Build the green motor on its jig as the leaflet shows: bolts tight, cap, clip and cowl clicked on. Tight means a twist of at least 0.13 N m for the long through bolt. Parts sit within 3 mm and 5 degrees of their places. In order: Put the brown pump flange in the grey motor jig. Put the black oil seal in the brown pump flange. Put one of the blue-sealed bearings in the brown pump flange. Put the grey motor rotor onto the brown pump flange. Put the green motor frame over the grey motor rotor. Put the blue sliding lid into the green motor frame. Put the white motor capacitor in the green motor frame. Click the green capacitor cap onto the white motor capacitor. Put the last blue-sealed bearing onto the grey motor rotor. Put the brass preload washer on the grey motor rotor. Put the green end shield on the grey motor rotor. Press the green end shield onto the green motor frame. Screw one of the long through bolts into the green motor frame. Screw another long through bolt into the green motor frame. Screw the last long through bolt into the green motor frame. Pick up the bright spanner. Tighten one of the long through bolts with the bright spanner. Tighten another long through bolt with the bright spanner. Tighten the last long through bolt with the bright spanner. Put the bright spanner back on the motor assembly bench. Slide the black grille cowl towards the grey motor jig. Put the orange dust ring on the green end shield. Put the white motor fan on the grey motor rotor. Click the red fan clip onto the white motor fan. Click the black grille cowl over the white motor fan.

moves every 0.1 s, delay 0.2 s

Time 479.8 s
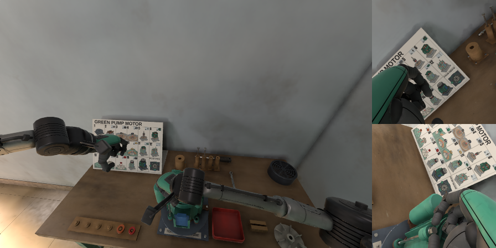C534 R482619311500600500437500578004t512533605i525560607m507545576r490541569l479539562e582579277 L438592330500600500475500403021t517478606i517428607m507457574r490460566l479461560e372526247

Rt505510497i495490496
Rt507511496i494489495
Rt508507497
Ri495492495
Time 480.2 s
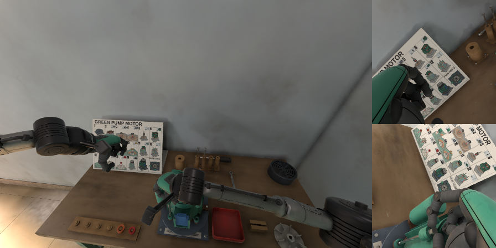C534 R482619311500600500437500577000t511538605i526554607m507545576r490541569l479539562e582579277 L438592330500600500475500403021t517478606i517428607m507457574r490460566l479461560e372526247

Ri495492494
Rt506508496
hold
Rt506508496
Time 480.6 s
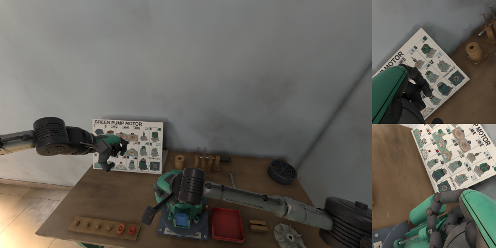C534 R482619311500600500437500577000t515538605i526553608m507545576r490541569l479539562e582579277 L438592330500600500475500403021t517478606i517428607m507457574r490460566l479461560e372526248

hold
Rt505508495i494493494
hold
Rt502497500i495503499
Rt500494501i499505499
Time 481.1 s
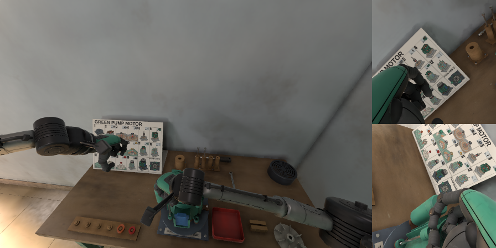C534 R481619310500600500436500577000t518538605i521556608m507545576r490541569l479539562e582579277 L438592330500600500475500403021t517478606i517428607m507457574r490460566l479461560e372526248

Rt498491503
Rt494494502i502504500
Rt490498501i507500500
Rt489501500i509497500
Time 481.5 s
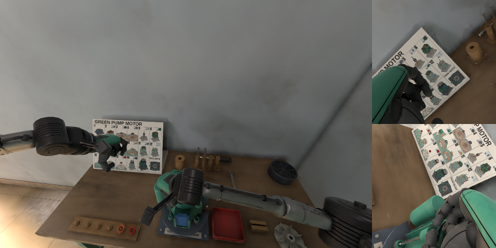C534 R482619311500600500437500578005t519533605i519561607m507545576r490541569l479539562e581579277 L438592330500600500475500403021t517478606i517428607m507457574r490460566l479461560e372526247

Rt492502500i507496500
Rt497504500i501495499
Rt503509498i496491497
Rt506512496i494489495
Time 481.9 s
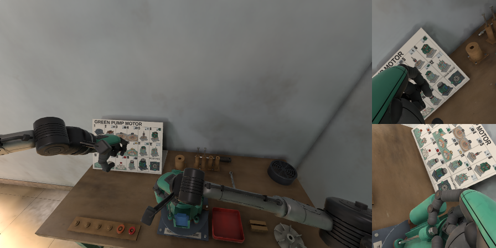C534 R482619311500600500437500577002t510534605i528558607m507545576r490541569l479539562e582579277 L438592330500600500475500403021t517478606i517428607m507457574r490460566l479461560e373526247

Rt507508497
hold
Rt507508496
Rt507508495
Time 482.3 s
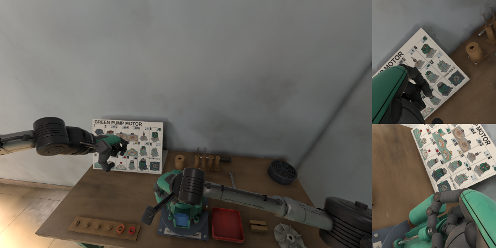C534 R482619311500600500437500578000t512537606i526554607m507545576r490541569l479539562e582579277 L438592330500600500475500403021t517478606i517428607m507457574r490460566l479461560e372526247

hold
Rt507509494
Ri494492495
Rt507510494
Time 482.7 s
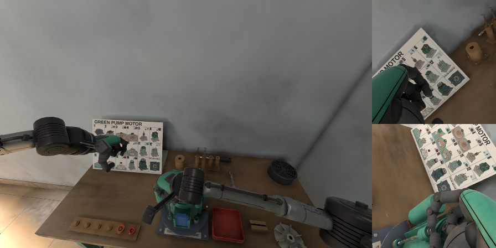C534 R482619311500600500437500578000t514537606i526554607m507545576r490541569l479539562e582579277 L438593330500600500475500403021t517478606i517428607m507457574r490460566l479461560e372526247

hold
Rt502499499i500501499
Rt501498499i499504499
Rt501497499i500506499
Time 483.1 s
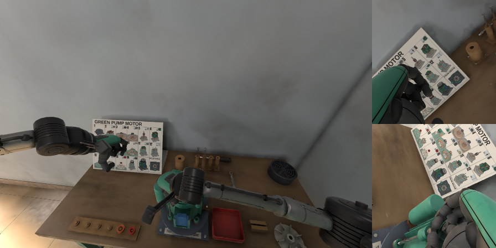C534 R482619311500600500437500578000t518536606i519556608m507545576r490541569l479539562e582579277 L438593330500600500475500403021t517478606i517428607m507457574r490460566l479461560e372526247

Rt498497500i501504500
Rt494499500i505501500
Rt491501500i508498500
Rt491502500i508496500
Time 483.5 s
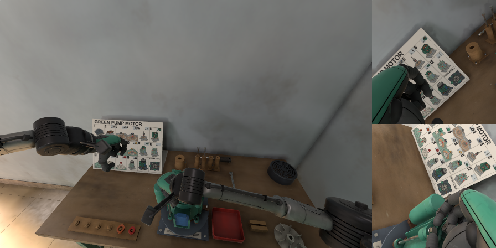C534 R482619311500600500437500578006t518533605i519561607m507545576r490541569l479539562e582579277 L438592330500600500475500403021t517478606i517428607m507457574r490460566l479461560e372526247

Rt495503500i504495500
Rt501507499i498492498
Rt505511497i494490496
Rt506511496i494490495
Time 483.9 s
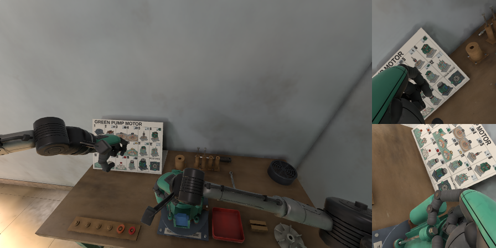C534 R482619311500600500437500578000t510536605i527555607m507545576r490541569l479539562e582579277 L438592330500600500475500403021t517478606i517428607m507457574r490460566l479461560e372526247

Rt507508497i495492496
Rt507508496
Rt507508495i498491495
Ri500492494
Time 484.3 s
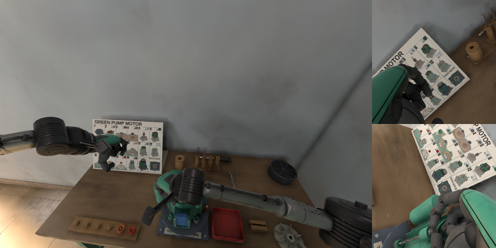C534 R482619311500600500437500577000t514537607i521556609m507545576r490541569l479539562e582579277 L438592330500600500475500403021t517478606i517428607m507457574r490460566l479461560e372526247

Rt505509494i500491494
hold
Rt504510494
Rt504510494
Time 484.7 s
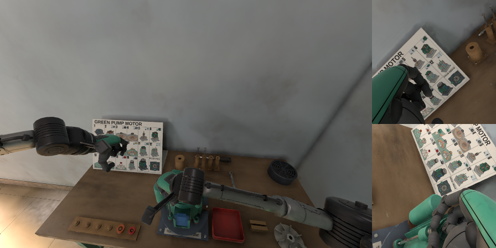C534 R482619311500600500437500578000t517536606i521556608m507545576r490541569l479539562e582579277 L438592330500600500475500403021t517478606i517428607m507457574r490460566l479461560e372526247

Ri499490494
Rt502498499i497503499
Rt501497499i498505499
Rt500497500i500505500
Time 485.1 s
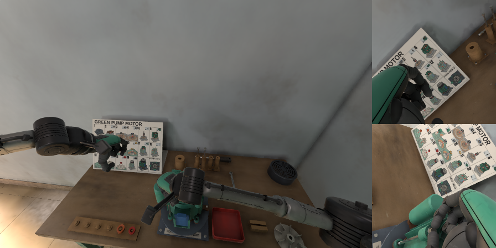C534 R482619311500600500437500578000t519536605i519557608m507545576r490541569l479539562e582579277 L438592330500600500475500403021t517478606i517428607m507457574r490460566l479461560e372526247

Rt496498500i504503500
Rt492500500i508499500
Rt490501500i509497500
Rt493502501i505496500
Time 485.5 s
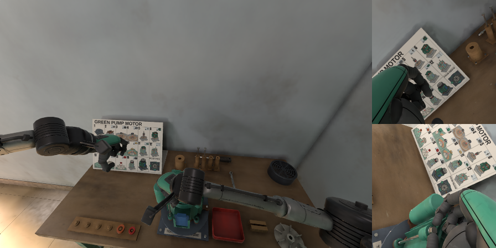C534 R482619311500600500437500578005t517533605i521561607m507545576r490541569l479539562e582579277 L438592330500600500475500403021t517478606i517428607m507457574r490460566l479461560e372526247

Rt499505500i500494499
Rt504509497i495490496
Rt506512496i494489495
Rt507508497
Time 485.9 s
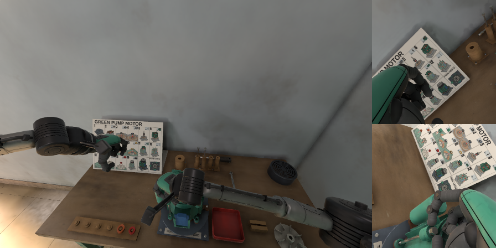C534 R482619311500600500437500578000t511537605i526554606m507545576r490541569l479539562e582579277 L438592330500600500475500403021t517478606i517428607m507457574r490460566l479461560e372526247

hold
Rt507508495
Ri495492494
Rt507509494
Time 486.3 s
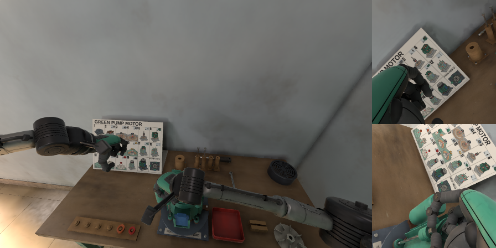C534 R482619311500600500437500577000t513537606i526554607m507545576r490541569l479539562e582579277 L438592330500600500475500403021t517478606i517428607m507457574r490460566l479461560e372526247

hold
Rt506510494
Ri494493495
Rt505510493
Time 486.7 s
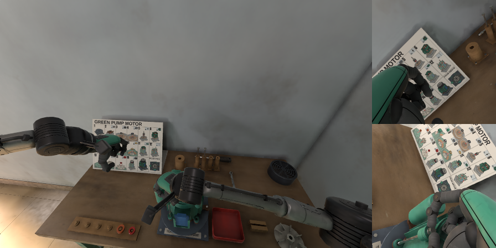C534 R482619311500600500437500578000t516536606i526554607m507545576r490541569l479539562e582579277 L438593330500600500475500403021t517478606i517428607m507457574r490460566l479461560e372526247

Rt502498499i494503500
Rt501497499i498505500
hold
Rt498498500i502503500
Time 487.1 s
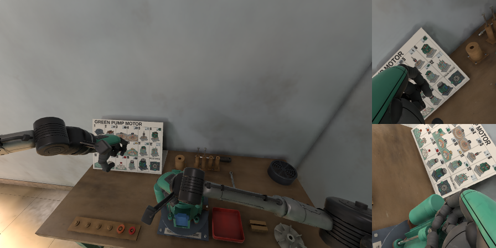C534 R482619311500600500437500578002t519535605i518558607m507545576r490541569l479539562e582579277 L438593330500600500475500403021t517478606i517428607m507457574r490460566l479461560e372526247

Rt494499500i506500499
Rt491501501i509498500
Rt491502500i508497500
R500500500t496504500i503495500
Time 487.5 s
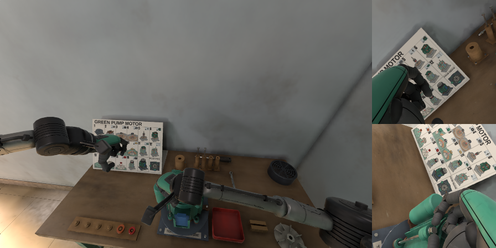C534 R482619311500600500437500578004t513533605i524560607m507545576r490541569l479539562e582579277 L438592330500600500475500403021t517478606i517428607m507457574r490460566l479461560e372526247

Rt502508498i497492497
Rt505512496i493489495
Rt507508497i494491496
Ri496492496
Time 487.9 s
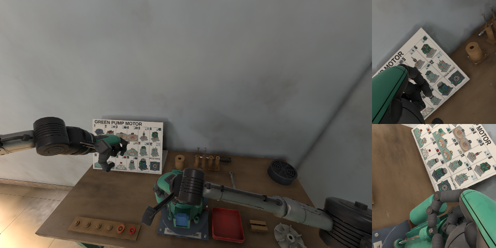C534 R482619311500600500437500578000t511537605i526554606m507545576r490541569l479539562e582579277 L438592330500600500475500403021t517478606i517428607m507457574r490460566l479461560e372526247

Rt507508495i498492495
hold
Rt505509494i498491494
hold
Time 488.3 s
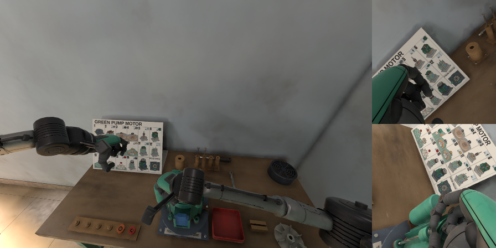C534 R482619311500600500437500577000t516537606i522556608m507545576r490541569l479539562e582579277 L438593330500600500475500403021t517478606i517428607m507457574r490460566l479461560e372526247

Rt505509494
hold
Rt504510494
Rt501499500i498501500
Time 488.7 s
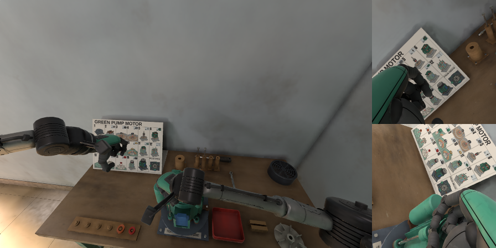C534 R482619311500600500437500578000t518536606i521556608m507545576r490541569l479539562e582579277 L438593330500600500475500403021t517478606i517428607m507457574r490460566l479461560e372526247

Rt501498500i497503500
Rt501497500i497505500
Rt499497500i500504500
Rt495499500i504502500
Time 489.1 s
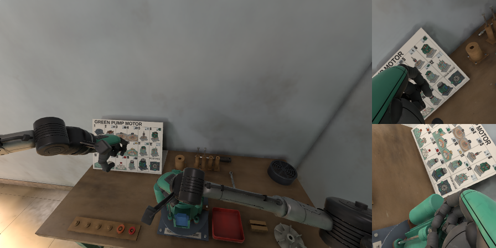C534 R482619311500600500437500578003t519534605i518559608m507545576r490541569l479539562e582579277 L438592330500600500475500403021t517478606i517428607m507457574r490460566l479461560e372526247

Rt491500500i508499499
Rt490502500i508497499
Rt494503500i505496499
Rt500506499i499493499
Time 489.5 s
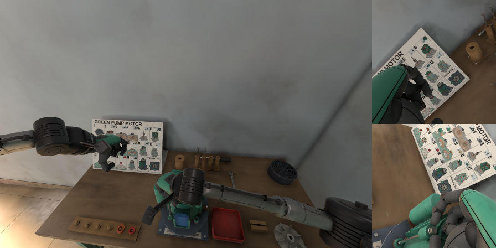C534 R482619311500600500437500578004t511534605i526560607m507545576r490541569l479539562e582579276 L438592330500600500475500403021t517478606i517428607m507457574r490460566l479461560e372526247

Rt505510497i495490497
Rt507511495i494489495
Rt507507497i495492496
Ri496492495
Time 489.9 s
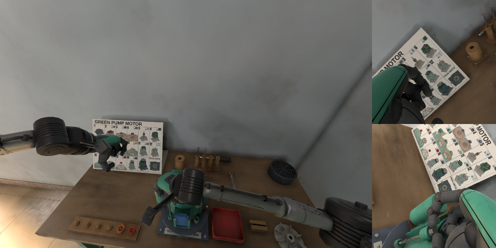C534 R482619311500600500437500577000t511538606i525554607m507545576r490541569l479539562e582579277 L438592330500600500475500403021t517478606i517428607m507457574r490460566l479461560e372526247

Rt507508496
Rt505509495i498491494
Rt505509495
Rt505510494i497491494
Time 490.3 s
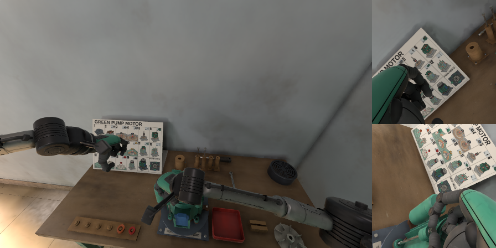C534 R482619311500600500437500577000t516536606i524555608m507545576r490541569l479539562e582579277 L438592330500600500475500403021t517478606i517428607m507457574r490460566l479461560e372526247

hold
Rt504510494
hold
Rt501498499i498502499
Rt501497499i497505499
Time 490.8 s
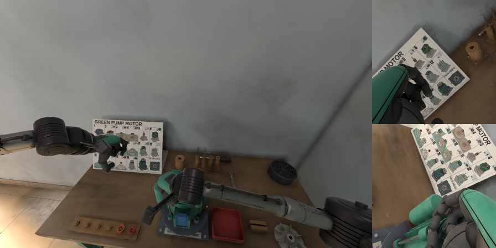C534 R482619311500600500437500578000t518536606i521556608m507545576r490541569l479539562e582579277 L438593330500600500475500403021t517478606i517428607m507457574r490460566l479461560e372526247

Rt500496500
Rt497498500i502503500
Rt492500500i506500500
Rt490502500i509497500
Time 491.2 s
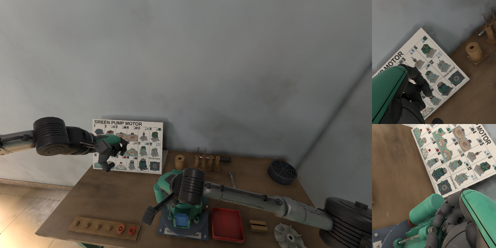C534 R482619311500600500437500578005t519533605i518561607m507545576r490541569l479539562e582579277 L438592330500600500475500403021t517478606i517428607m507457574r490460566l479461560e372526247

Rt492502500i507496500
Rt498504500i502494499
Rt503508498i496491497
Rt506512496i493489495
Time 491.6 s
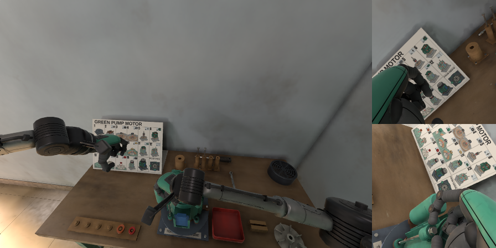C534 R482619311500600500437500577003t510534605i527558607m507545576r490541569l479539562e582579277 L438592330500600500475500403021t517478606i517428607m507457574r490460566l479461560e372526247

Rt507508497
Ri496492495
Rt506508495i499492495
Rt505509495
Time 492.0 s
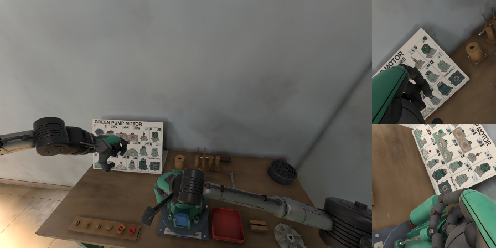C534 R482619311500600500437500577000t513536607i521556609m507545576r490541569l479539562e582579277 L438592330500600500475500403021t517478606i517428607m507457574r490460566l479461560e372526247

Ri500491494
Rt504509495i499491494
Rt504510494
Ri498490494
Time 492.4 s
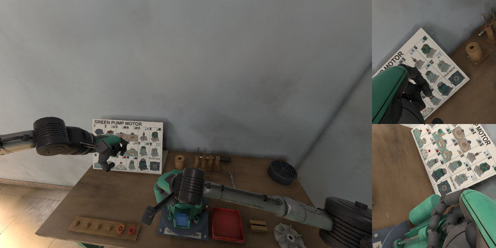C534 R482619311500600500437500577000t517536606i522556608m507545576r490541569l479539562e582579277 L438592330500600500475500403021t517478606i517428607m507457574r490460566l479461560e372526247

Ri499490494
Rt501498499i498501499
Rt501498499i500504499
Rt500497499i499505499
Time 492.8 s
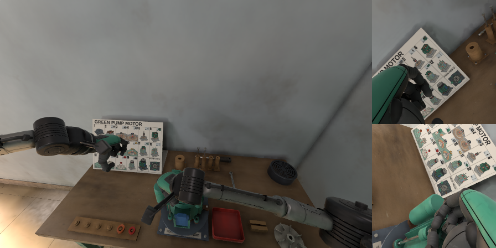C534 R482619311500600500437500578000t519536606i518556608m507545576r490541569l479539562e582579277 L438593330500600500475500403021t517478606i517428607m507457574r490460566l479461560e372526247

Rt498498500i501504500
Rt494499500i505501500
Rt491501501i509498500
Rt490502501i508496500
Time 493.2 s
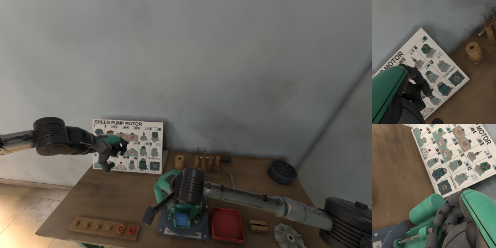C534 R482619311500600500437500578005t518533605i519561607m507545576r490541569l479539562e582579276 L438592330500600500475500403021t517478606i517428607m507457574r490460566l479461560e372526247

Rt495503500i504495499
Rt501507498i498492498
Rt505511496i494490496
Rt506511496i494490495
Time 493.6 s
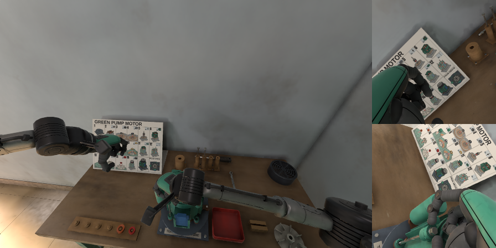C534 R482619311500600500437500577002t510534606i528557607m507545576r490541569l479539562e582579277 L438592330500600500475500403021t517478606i517428607m507457574r490460566l479461560e372526247

Rt507508497i495492496
hold
Rt507508495
Rt506509494i499491494
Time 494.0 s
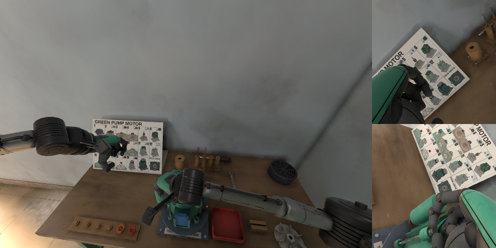C534 R482619311500600500437500577000t512537607i523556608m507545576r490541569l479539562e582579277 L438592330500600500475500403021t517478606i517428607m507457574r490460566l479461560e372526247

hold
Rt505510494
hold
Rt505510494
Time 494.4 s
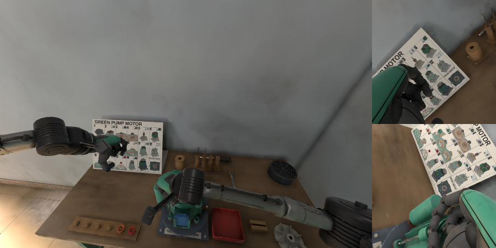C534 R482619311500600500437500577000t517536606i522556608m507545576r490541569l479539562e582579277 L438592330500600500475500403021t517478606i517428607m507457574r490460566l479461560e372526247

hold
Rt502498499i497503499
Rt501496499i496506499
Rt500496500
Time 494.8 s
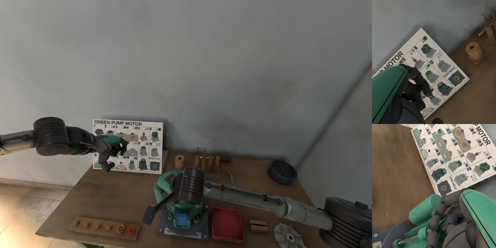C534 R482619311500600500437500577000t518536606i522556608m507545576r490541569l479539562e582579277 L438592330500600500475500403021t517478606i517428607m507457574r490460566l479461560e372526247

Rt496498500i503503500
Rt492500500i507499500
R500500500t490502500i509496500
Ri506495500
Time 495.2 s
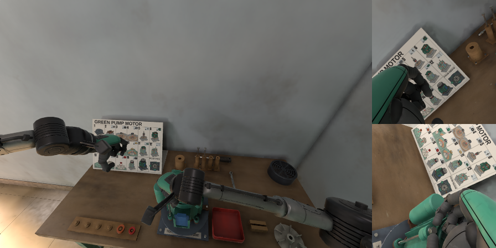C534 R482619311500600500437500578005t516533605i521562607m507545576r490541569l479539562e582579276 L438592330500600500475500403021t517478606i517428607m507457574r490460566l479461560e372526247

Rt499505500i500494499
Rt504509497i495491496
Rt506512496i493489495
Rt507508498i496492496
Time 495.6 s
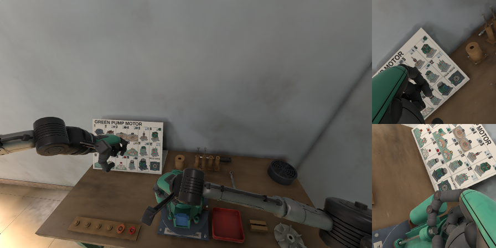C534 R482619311500600500437500578000t511537605i526555607m507545576r490541569l479539562e582579277 L438592330500600500475500403021t517478606i517428607m507457574r490460566l479461560e372526247

Rt507508497i498491496
Rt505509495i500492495
Rt505509495i497491494
hold
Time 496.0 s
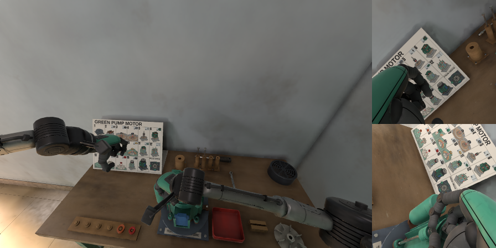C534 R482619311500600500437500577000t515537607i524556608m507545576r490541569l479539562e582579277 L438592330500600500475500403021t517478606i517428607m507457574r490460566l479461560e372526247

Rt504509494
Rt504510494
Rt504510494
hold
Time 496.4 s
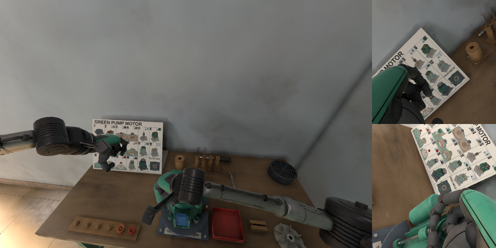C534 R482619311500600500437500577000t517536606i524555608m507545576r490541569l479539562e582579277 L438592330500600500475500403021t517478606i517428607m507457574r490460566l479461560e372526247

Rt501498499i495502499
Rt502497499i495505499
Rt501496499i496506499
Rt498498500i501504500
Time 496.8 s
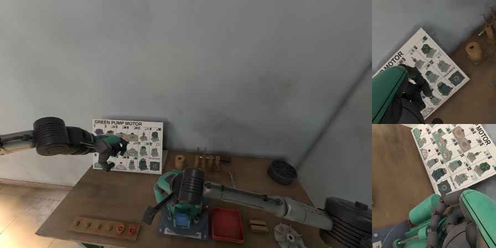C534 R482619311500600500437500578002t518535605i520558607m507545576r490541569l479539562e582579277 L438592330500600500475500403021t517478606i517428607m507457574r490460566l479461560e372526247

Rt493500500i505500500
Rt490501501i508497500
Rt491502501i507496500
Rt497503500i503495499
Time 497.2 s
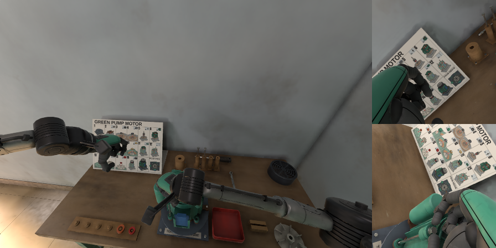C534 R482620311500600500437500578005t514533605i523561607m507545576r490541569l479539562e582579276 L438592330500600500475500403021t517478606i517428607m507457574r490460566l479461560e372526247

Rt502508498i497492497
Rt506511496i494489495
Rt507508497
hold
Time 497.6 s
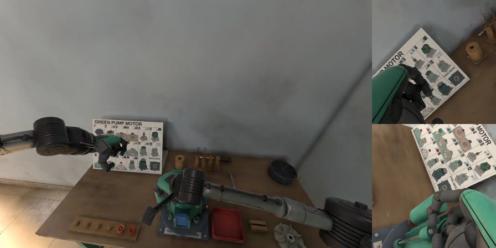C534 R482619311500600500437500577000t511538605i526554606m507545576r490541569l479539562e582579277 L438592330500600500475500403021t517478606i517428607m507457574r490460566l479461560e372526247

Rt507508496i495492495
hold
hold
Rt506508495
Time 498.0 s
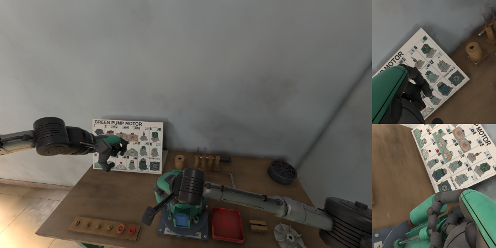C534 R482619311500600500437500577000t514538605i524555608m507545576r490541569l479539562e582579277 L438592330500600500475500403021t517478606i517428607m507457574r490460566l479461560e372526248

hold
Rt506509495
Ri497491494
Rt502498500i495502499
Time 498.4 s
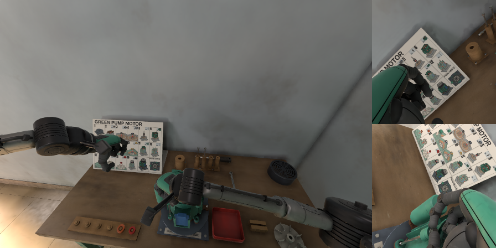C534 R482619311500600500437500577000t517537605i524555608m507545576r490541569l479539562e582579277 L438592330500600500475500403021t517478606i517428607m507457574r490460566l479461560e372526248

Rt501497500i495504499
Rt500496500i498505499
Rt498497500i500504500
Rt494499500i504502500
